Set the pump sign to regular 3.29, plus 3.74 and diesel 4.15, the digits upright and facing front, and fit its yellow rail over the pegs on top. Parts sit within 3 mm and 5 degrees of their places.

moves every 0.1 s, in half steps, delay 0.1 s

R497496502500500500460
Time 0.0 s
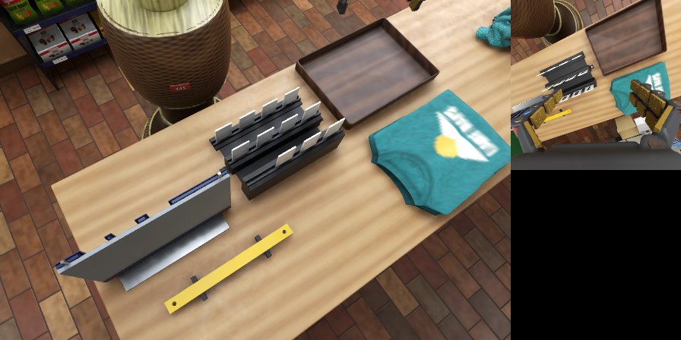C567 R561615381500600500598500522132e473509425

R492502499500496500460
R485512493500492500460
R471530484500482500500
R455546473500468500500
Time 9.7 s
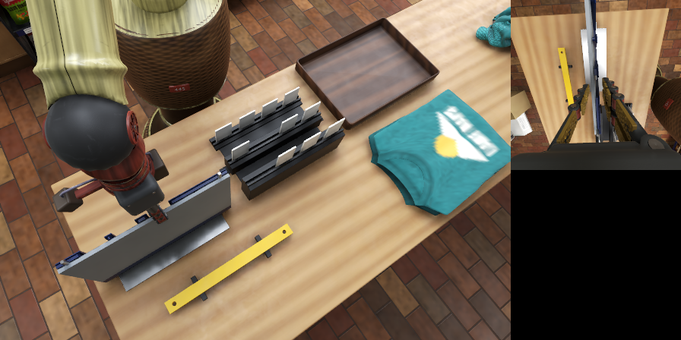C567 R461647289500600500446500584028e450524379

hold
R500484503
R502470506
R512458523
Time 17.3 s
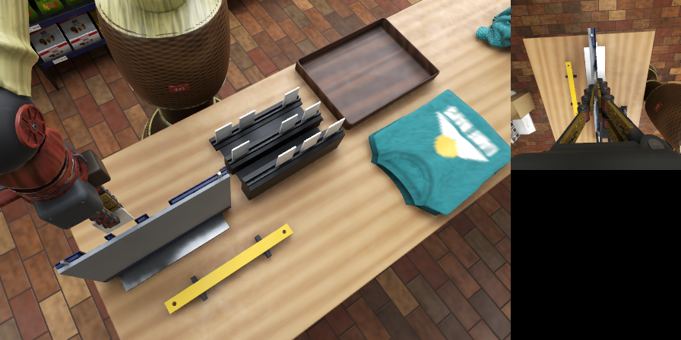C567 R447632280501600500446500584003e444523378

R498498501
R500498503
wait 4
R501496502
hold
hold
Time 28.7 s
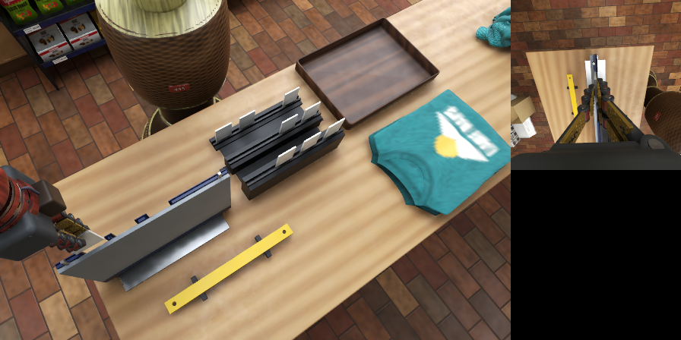C567 R435636272500600500446500584003e439529370

R501520504
R500530503
R500538503
R501538502
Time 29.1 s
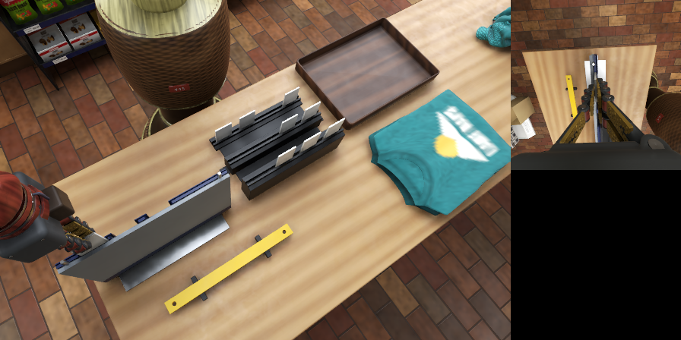C567 R435642272500600500446500584003e439531369

R501524502500500500522
R501510502
hold
hold
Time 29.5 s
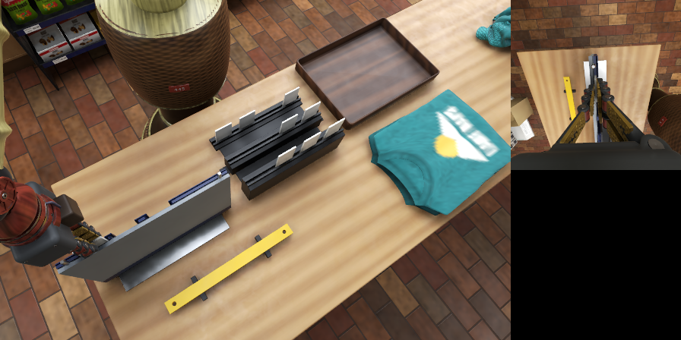C567 R435647272500600500446500584003e439532367

hold
hold
hold
hold
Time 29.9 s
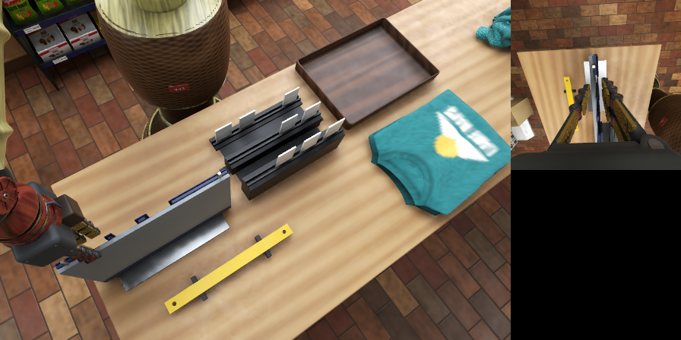C567 R435647272500600500446500584028e439532367

hold
hold
R502484506
R504472512
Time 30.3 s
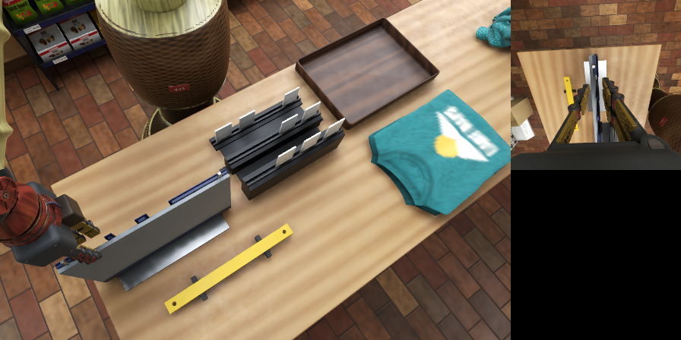C567 R435646272500600500446500584028e439532368

R518466531
R533472555
R549482581
R558494596
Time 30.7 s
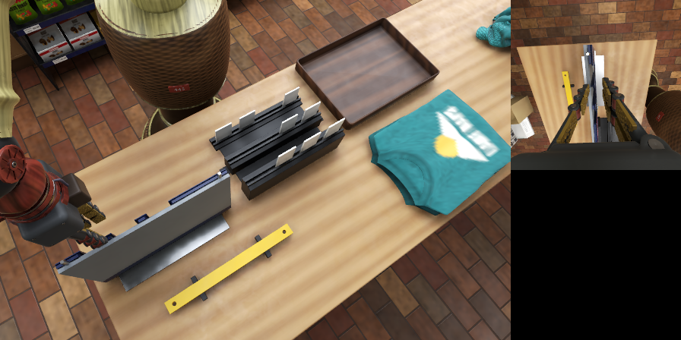C567 R441641282500600500446500584028e441525377

R560508602500500500500
R562514601
R560520599
R558524599
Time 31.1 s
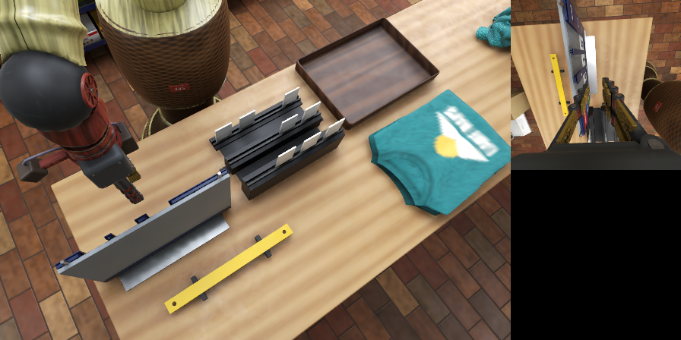C567 R453644302500600499446501584028e446518391

R558530599
R558532599
R557536597
R555538596
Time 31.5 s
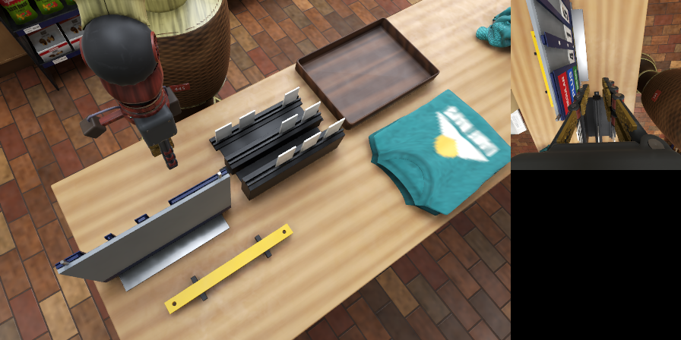C567 R465651322500600499446501584028e450515401

R554544594
R555548591
R552554591
R551558587
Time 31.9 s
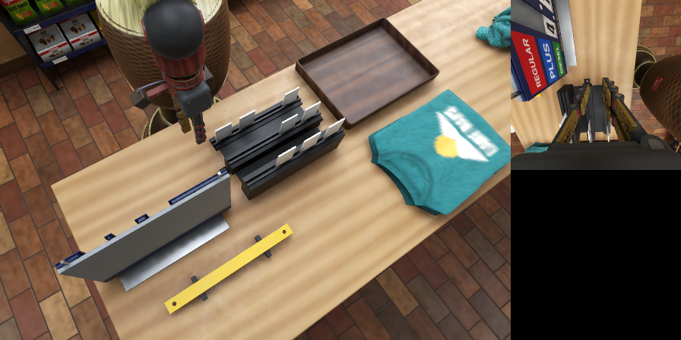C567 R477662340499600499446500584028e454514407

R546568583
R542576574
R531586556
R521590539
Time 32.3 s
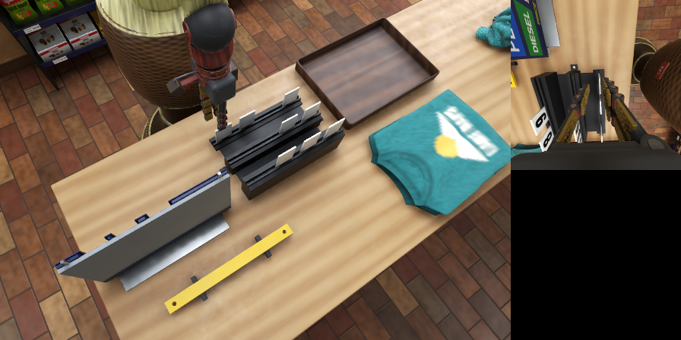C567 R486677355499600499446500584028e461519404

R511580522
R503562508
R498538501
R497520500
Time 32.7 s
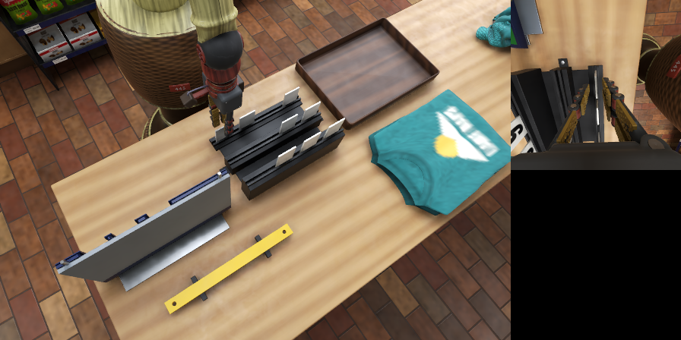C567 R487691358500600500446500584028e467526395

R498506501
hold
hold
hold
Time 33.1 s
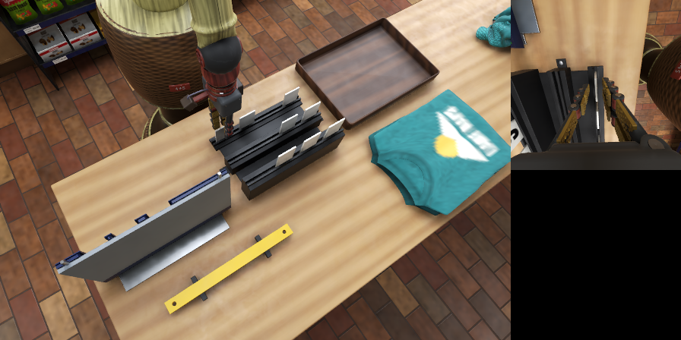C567 R487692358500600500446500584028e467527395

hold
hold
R497498500
hold
R496498501
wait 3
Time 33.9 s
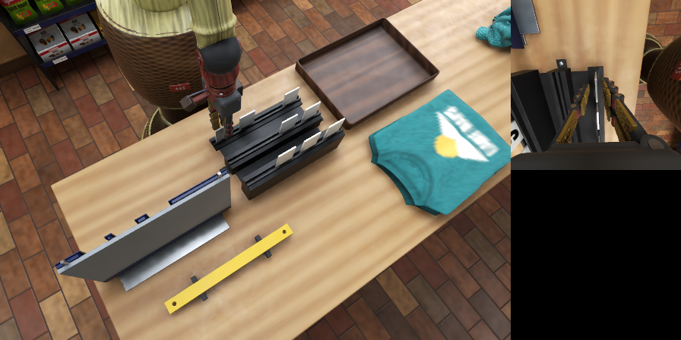C567 R487692357500600500446500584028e467527394

R498496501500500500472
hold
hold
hold
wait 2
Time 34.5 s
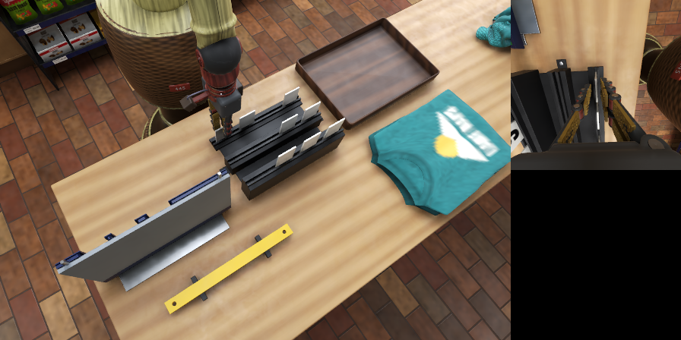C567 R487692357500600500446500584012e467527394

hold
hold
hold
hold
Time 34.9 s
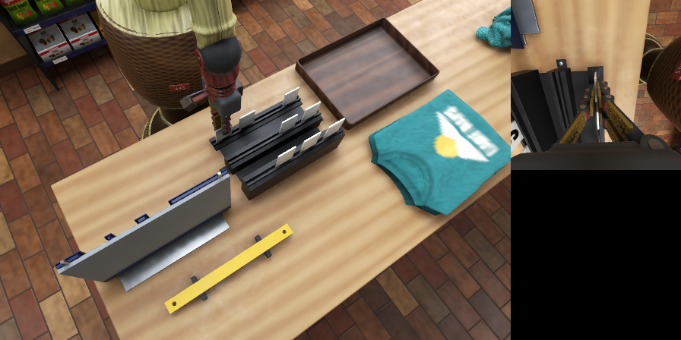C567 R487692357500600500446500584003e467527394

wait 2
R498484501
R496470498
R492452486
R486438468499500498500
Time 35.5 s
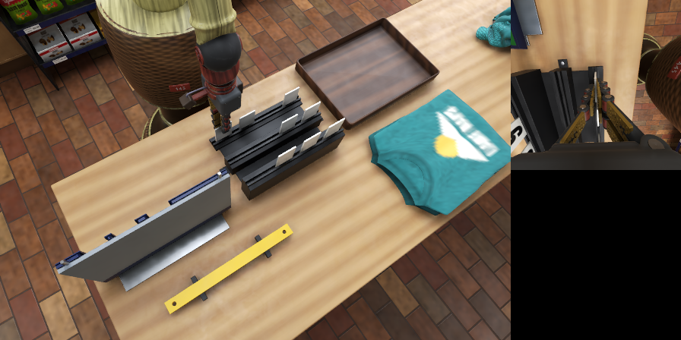C567 R487688356500600500446500584003e465524397

R478426447
R471424430
R468424419
R467424418
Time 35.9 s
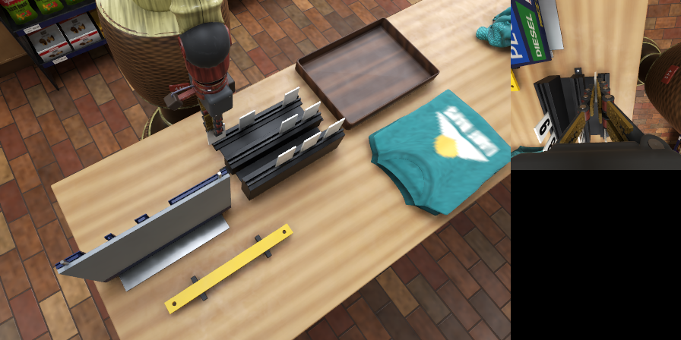C567 R482673343501600500446501584003e458519401

R467424418
R464426417
R465428414
R465428414
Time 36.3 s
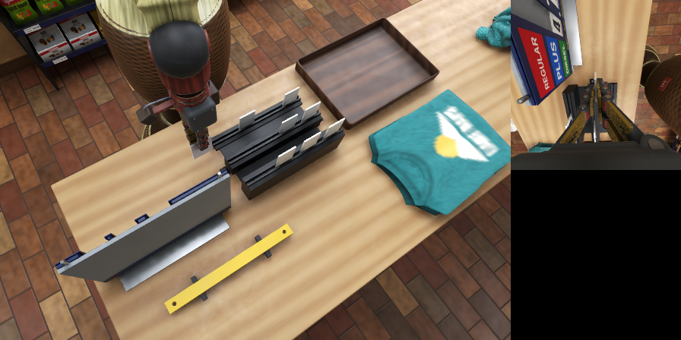C567 R475658326501600500446501584003e454517399

R466430413
R465430414
R465432414
R465432414
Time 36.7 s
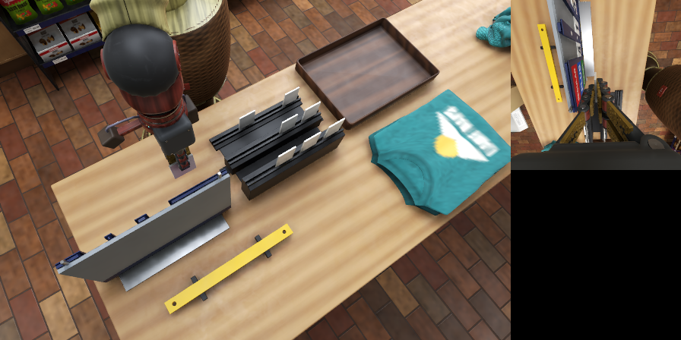C567 R469644308501600500446500584003e451517394

R466438420
R470444425
R477458442
R482472459
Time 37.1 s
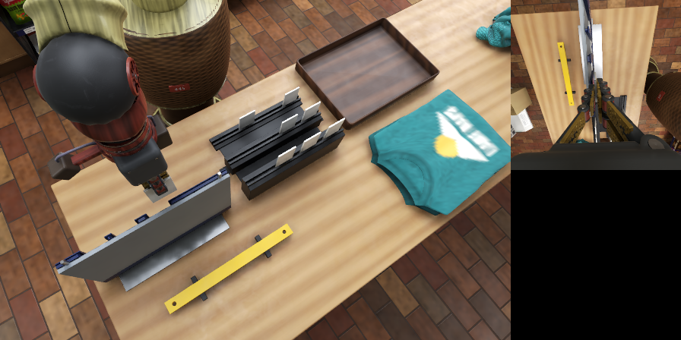C567 R463634293501600500446500584003e449519387

R489486478
R493492488
hold
hold
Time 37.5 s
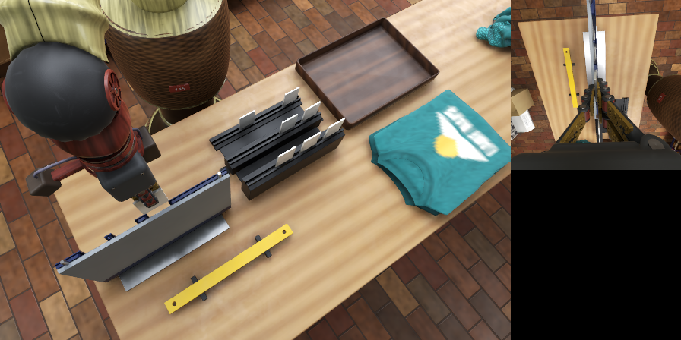C567 R461632289501600500446500584003e449520385

R498496501
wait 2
R498508504
R498518504
R498524504
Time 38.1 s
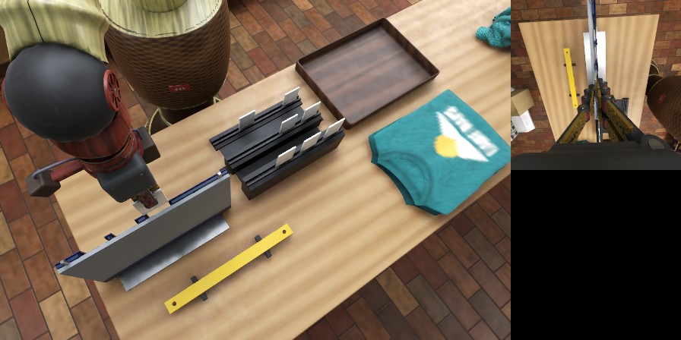C567 R461633289501600500446501584003e449520385

R498520501
R500520503
R500520503
R498530504
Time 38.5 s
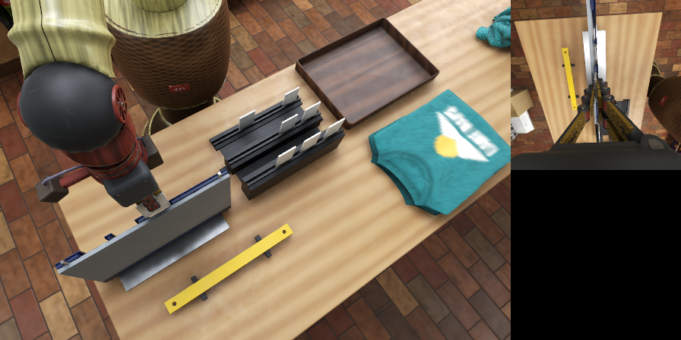C567 R461638289501600500446500584003e449522383

R498538501
R498536501
R498524501500500500522
R498510501
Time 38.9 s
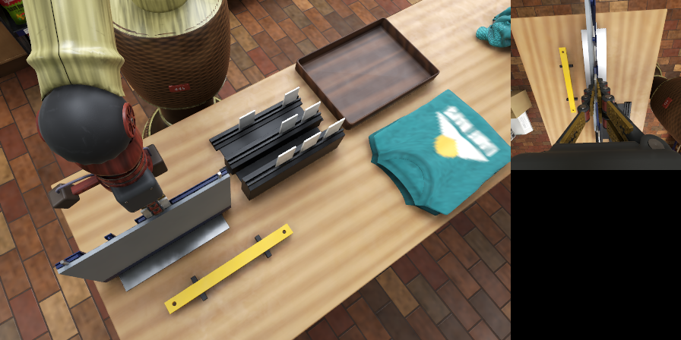C567 R461646289501600500446500584003e450524380

R498502501
hold
hold
hold
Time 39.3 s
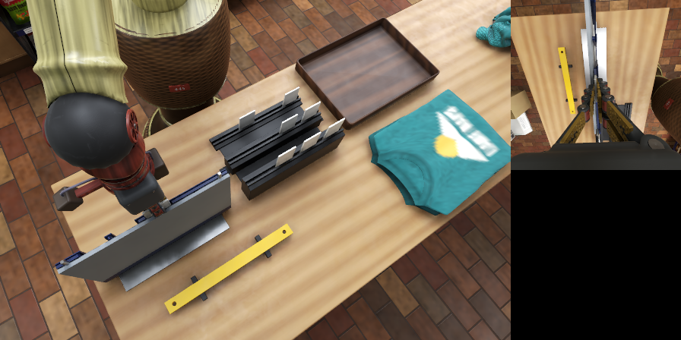C567 R461647289501600500446500584006e450524380

hold
R498496504
hold
hold
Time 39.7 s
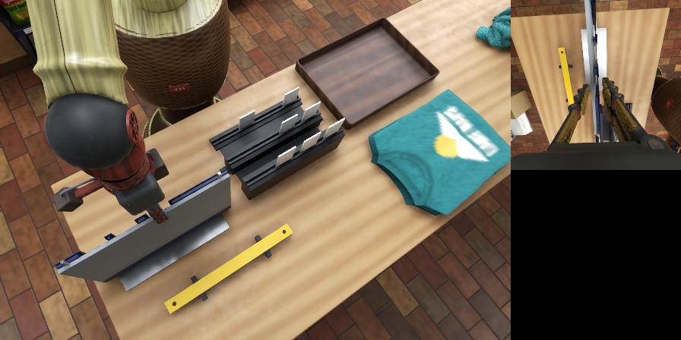C567 R461647289500600500446500584028e450524380

hold
hold
R500484503
R505470506
R522454516
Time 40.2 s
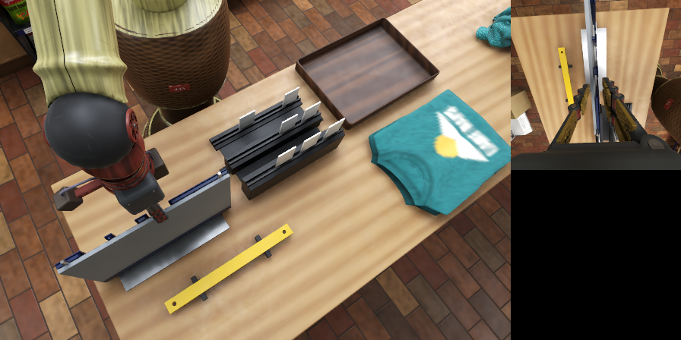C567 R461645289500600500446500584028e450523381

R542452531
R567458548
R587470561
R596484566
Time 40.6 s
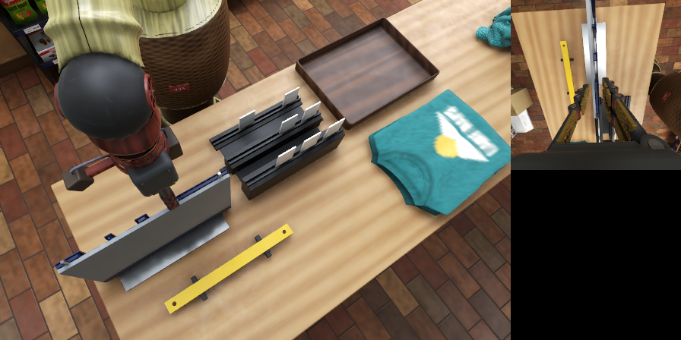C567 R471637296500600500446501584028e454518390

R598494567
R596502566
R596506566
R594510567
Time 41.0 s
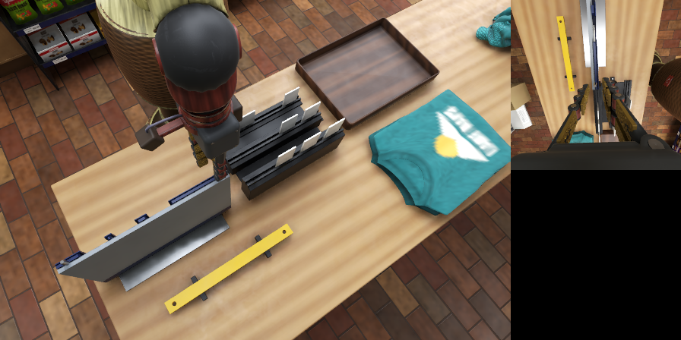C567 R492637309500600499446500584028e460516397

R594512565
R594516565
R593522566
R593524566
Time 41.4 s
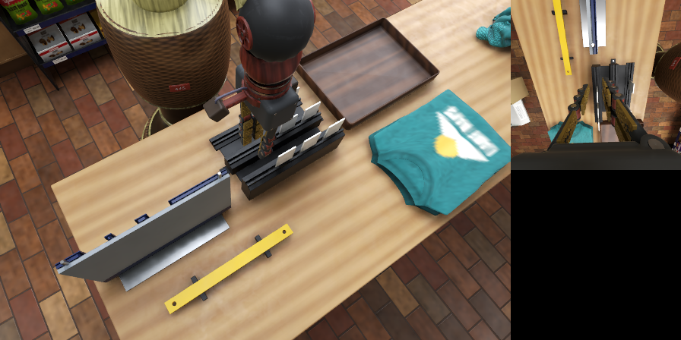C567 R511640322500600500446500584028e467516401

R593526563
R592530564
R592534564
R591536563
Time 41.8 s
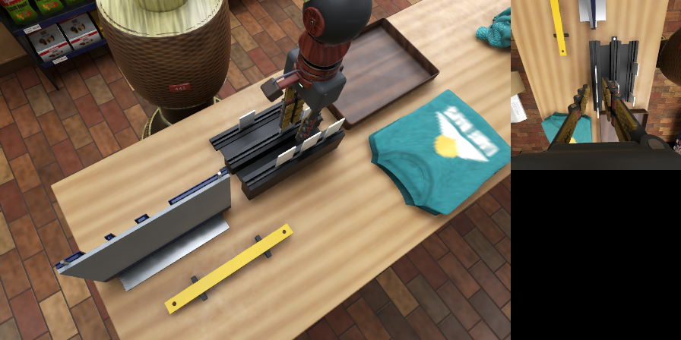C567 R531646335499600500446500584028e476519403

R589542561
R585550559
R580560555
R564568543
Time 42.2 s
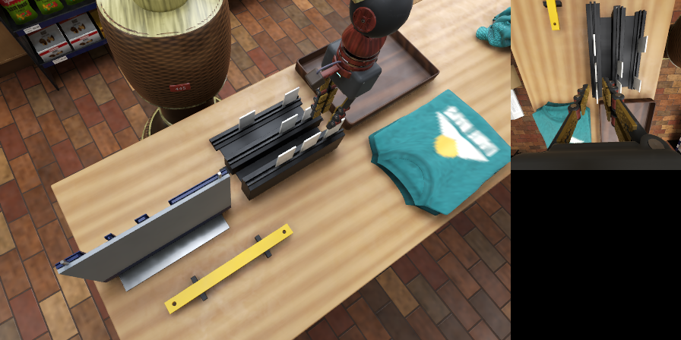C567 R549656347499600500446500584028e487524403

R544572532
R522566516
R505556506
R497538500
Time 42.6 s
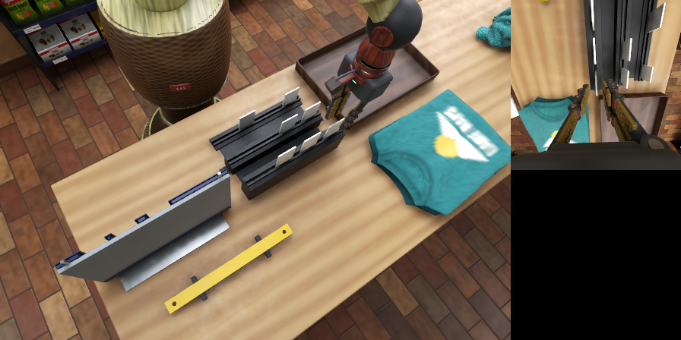C567 R558670353500600500446500584028e495531400

R496520501
R497506502
hold
hold
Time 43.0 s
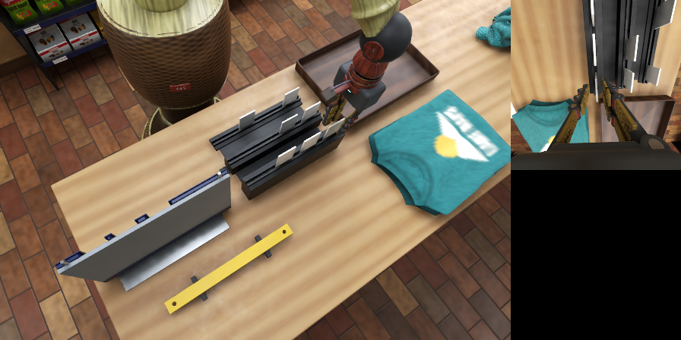C567 R557674353500600500446500584028e496532399

hold
R497496500500500500472
hold
R498496501
hold
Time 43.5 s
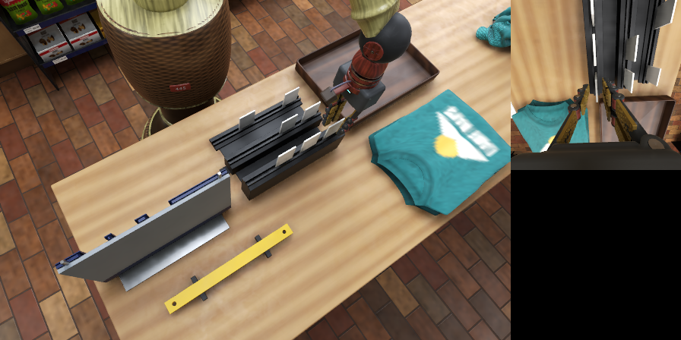C567 R557674352500600500446500584025e496532399

hold
hold
hold
hold
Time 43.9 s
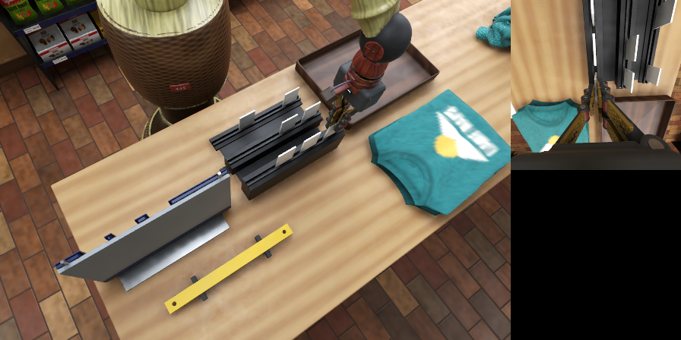C567 R557674353500600500446500584003e496532399

hold
hold
R498484501
R497468500
R494442499
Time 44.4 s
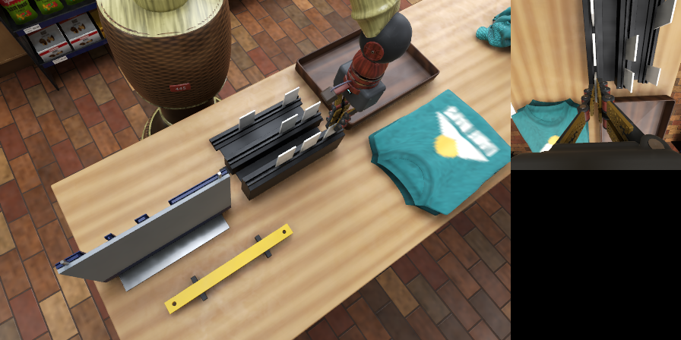C567 R557673353500600500446500584003e495531400

R486422495
R473406487
R458400476
R442406465
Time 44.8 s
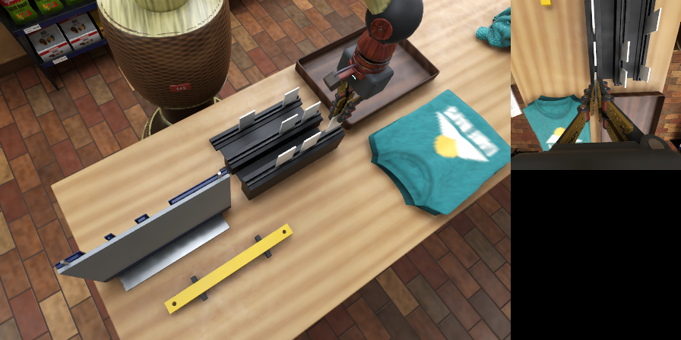C567 R554657351501600500446501584003e486523404

R431414456
R422426451
R417436447
R413444445
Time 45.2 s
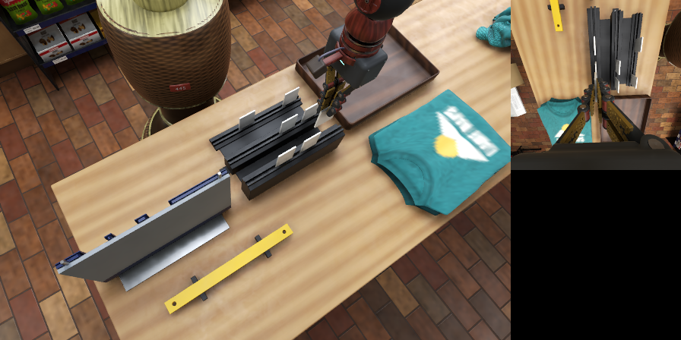C567 R540641342501600500446501584003e475517406

R409450443
R406458443
R405464441
R403468439
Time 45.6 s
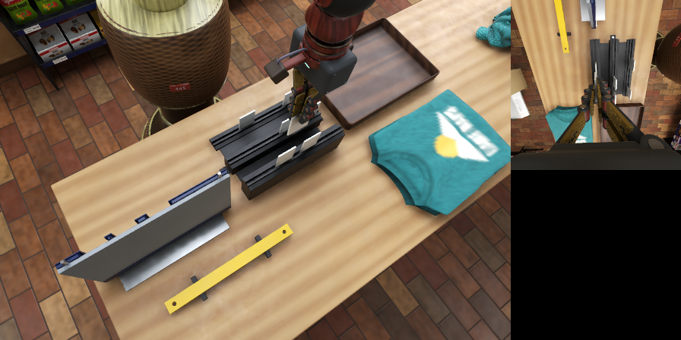C567 R523632330501600500446500584003e466514406

R402472438
R402478438
R402482438
R399486437
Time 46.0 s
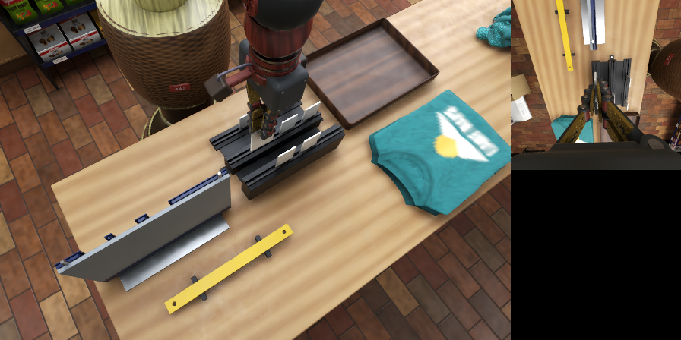C567 R504627317501600500446500584003e460514402

R399488437
R399492437
R399496437
R399502437
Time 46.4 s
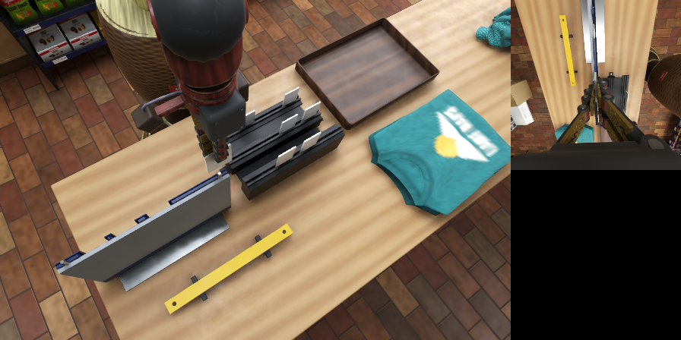C567 R484626305501600501446500584003e455515396

R401504439
R401508439
R402512441
R409514443
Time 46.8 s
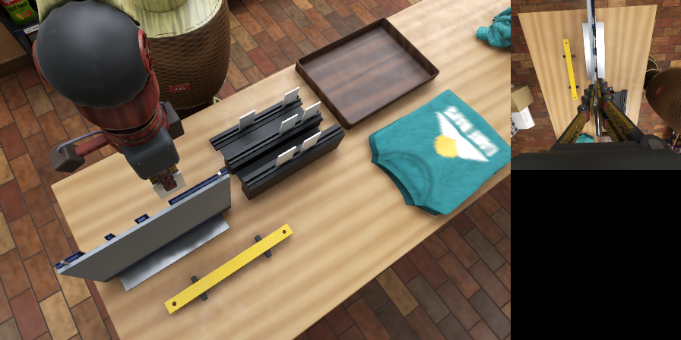C567 R464627292501600501446500584003e449519387

R418516449
R436514460
R455512473
R475506486
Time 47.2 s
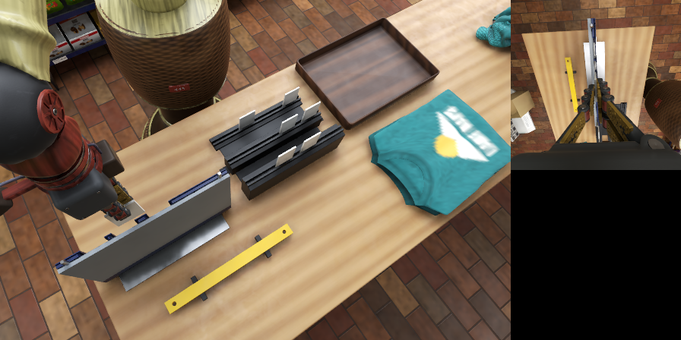C567 R449631282501600501446500584003e444523380

R485502493
hold
R498498501
hold
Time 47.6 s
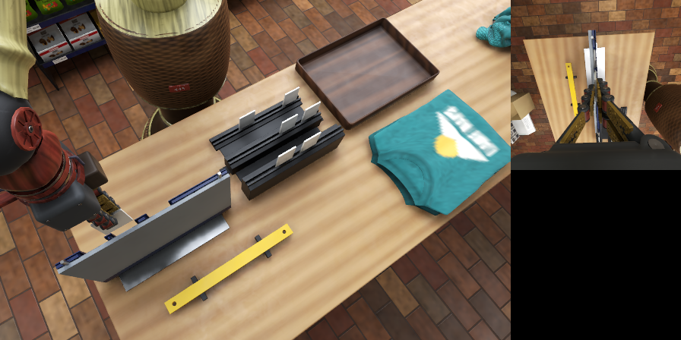C567 R447632280500600500446500584003e444524379

hold
hold
hold
R501496504
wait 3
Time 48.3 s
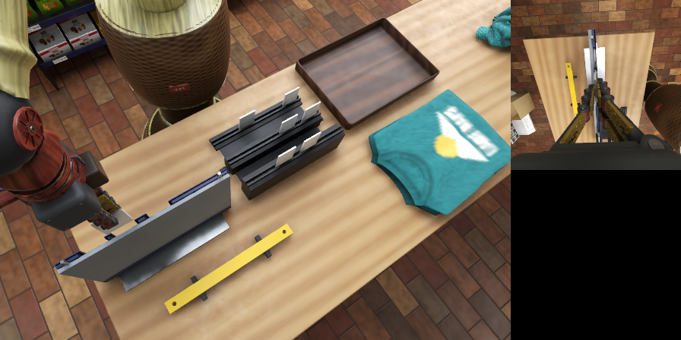C567 R447632280500600500446500584003e444524379

R501508502
R501518502
R501524502
R498520501
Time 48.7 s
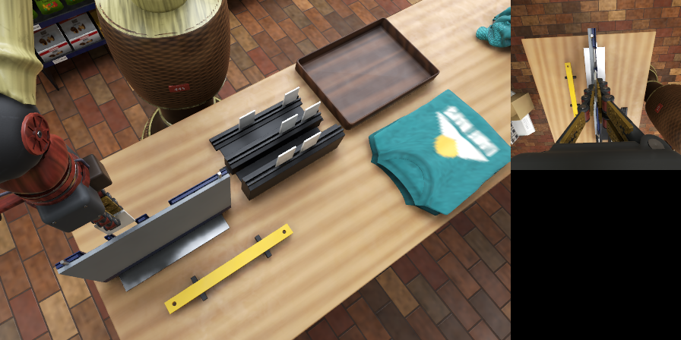C567 R447635280500600500446500584003e444525377

R500520503
R500522503
R500532503
R500540503
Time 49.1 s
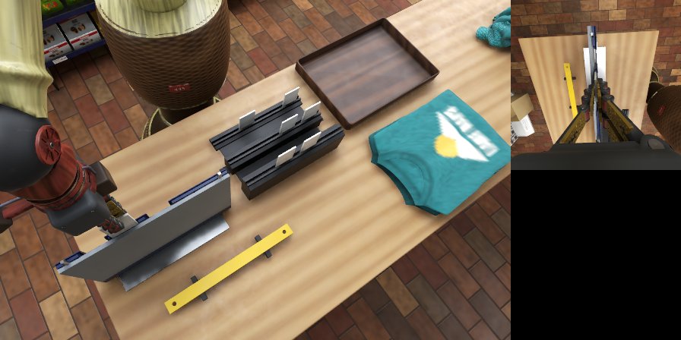C567 R447640280500600500446500584003e444526376

R500538503
R498524501497500500522
R500510503
Re501502484
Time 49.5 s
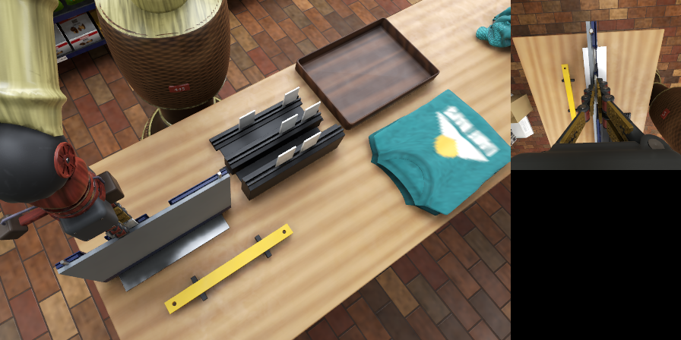C567 R447647280500600499446501584003e444528374

R500496503500500500500
hold
R500498503
hold
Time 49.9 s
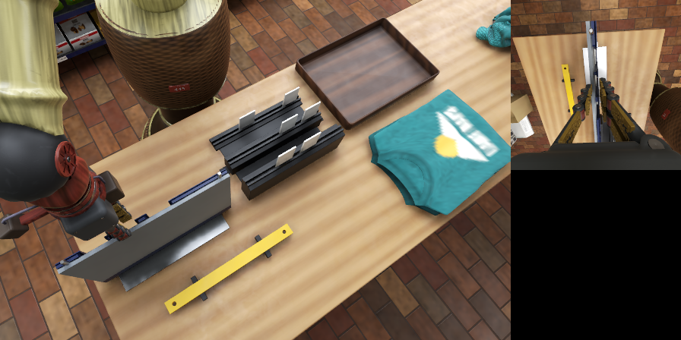C567 R447647280500600500446501584024e444528374

hold
hold
hold
R500484503
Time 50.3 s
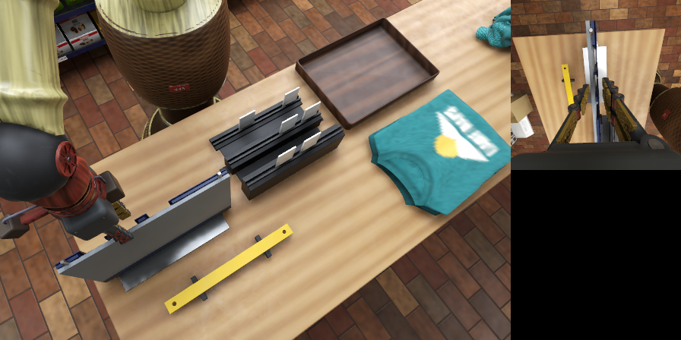C567 R447647280500600500446501584028e444528374

R504470505
R513450515
R527442530
R548444549
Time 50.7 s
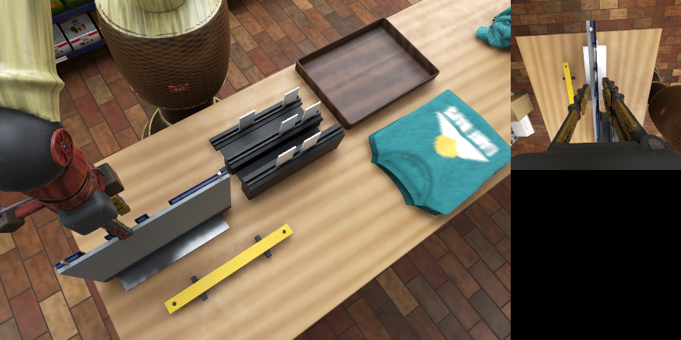C567 R450639283501600499446501584028e445524379

R566458566
R578474579
R582486581
R582500581
